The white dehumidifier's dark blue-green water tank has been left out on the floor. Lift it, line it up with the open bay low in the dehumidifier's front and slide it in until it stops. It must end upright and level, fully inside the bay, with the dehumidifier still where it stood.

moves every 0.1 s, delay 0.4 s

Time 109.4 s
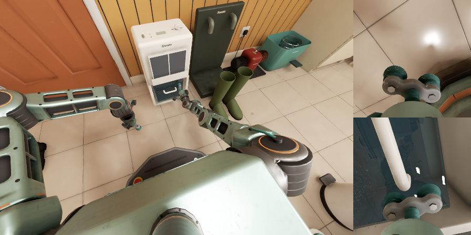C562 R506686421466498594501400498000e543636317 L441658318500600500590500457040e389567287

R500502499499499499530
hold
hold
hold
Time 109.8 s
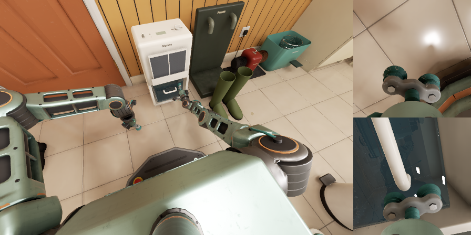C562 R506686421466498594501400499000e543637317 L441658318500600500590500457040e389567287

hold
hold
R501502497499500499500e504498503
R503504492498500499500e511498504
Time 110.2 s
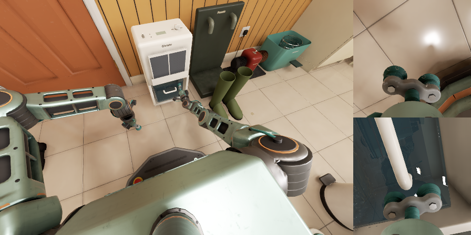C562 R506687421466499594501400499040e543637317 L441658318500600500590500457040e389567287

R504500488499500500500e520500503
R507494483502500501500e537496508
R510491477e545491512
R512492469e546488510
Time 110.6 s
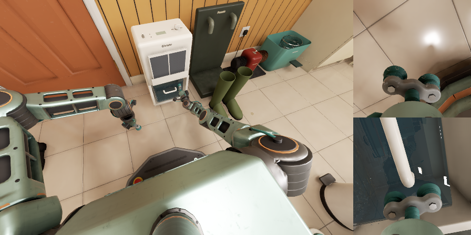C562 R506688420466501594499400501040e544636318 L441658318500600500590500457040e389567287

R514489464
R514487464
R512487470
R509491480
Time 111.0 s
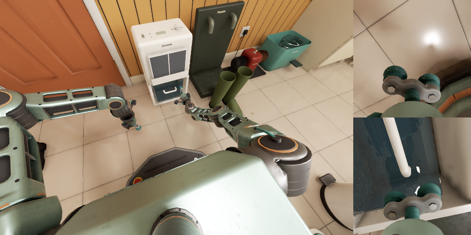C562 R509686410465500594500400500040e559634321 L441658318500600500590500457040e389567287

R504496491
hold
hold
R500501500
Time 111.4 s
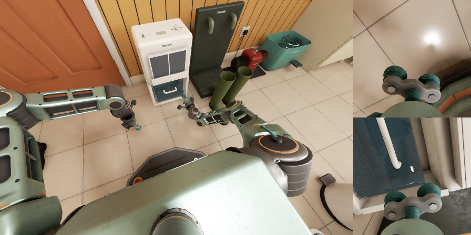C562 R514680396465500594500400500040e575628324 L441658318500600500590500457040e389567287

hold
hold
R500501500
hold
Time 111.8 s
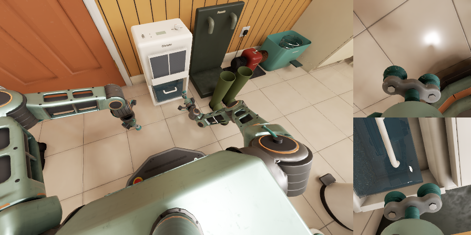C562 R515679395465500594500400500040e577627324 L441658318500600500590500457040e389567287

hold
hold
hold
hold
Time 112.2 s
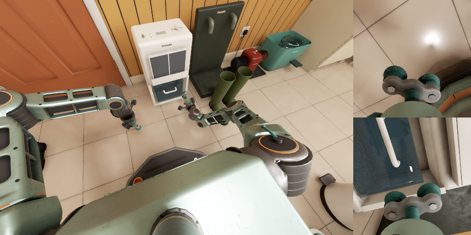C562 R515680395465500594500400500040e577628324 L441658318500600500590500457040e389567287

hold
hold
hold
hold
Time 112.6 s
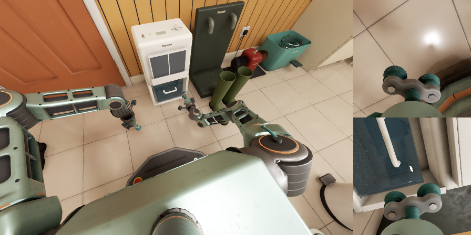C562 R515680395465500594500400500040e577628324 L441658318500600500590500457040e389567287

hold
hold
hold
hold
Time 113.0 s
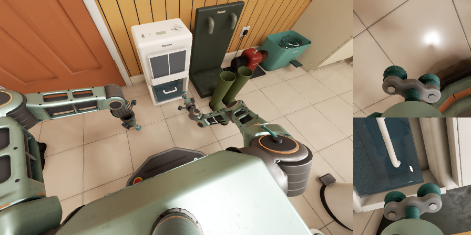C562 R515680395465500594500400500040e577628324 L441658318500600500590500457040e389567287

hold
hold
hold
hold
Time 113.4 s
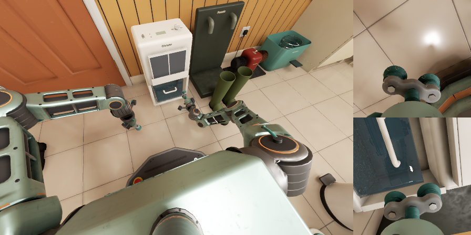C562 R515680395465500594500400500040e577628324 L441658318500600500590500457040e389567287

hold
hold
hold
hold
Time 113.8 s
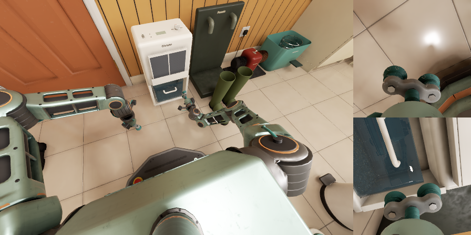C562 R515680395465500594500400500040e577628324 L441658318500600500590500457040e389567287

done
